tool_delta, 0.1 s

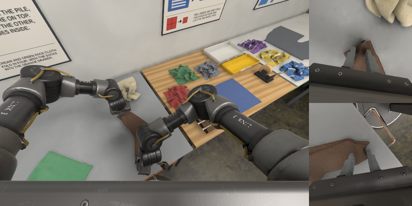R -61 715 130, -20 98 1, -6 0 -100, 32. L -203 713 438, -10 95 31, 96 1 28, 26. Base. Head 0 54. Camera 1560, 0 81 58, 100 0 0

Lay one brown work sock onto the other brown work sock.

R500506498500500500508 L504499487499500500510 B500500500 E500500
